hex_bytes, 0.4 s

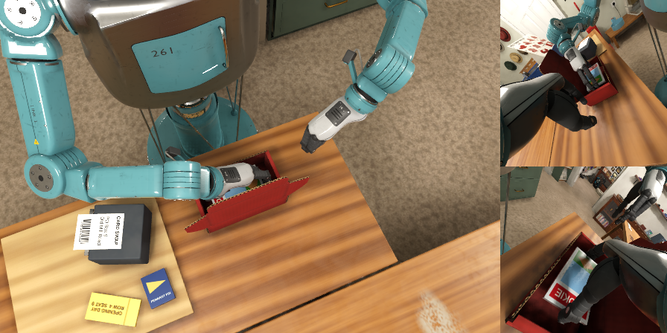R -36 881 293, 0 100 0, 93 0 37, 96, tips 16 -22 118, 21 113 121, 5 114 121. L 140 799 369, -7 100 -5, 80 9 59, 18, tips 15 -24 124, 15 -70 125, 6 -44 74. Base. Camera 930, -1 93 37, 100 1 0

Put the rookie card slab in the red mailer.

8077FB9AB800800800000800800800800800800800800800800800800800800800D07800800800800800800800800800800800800
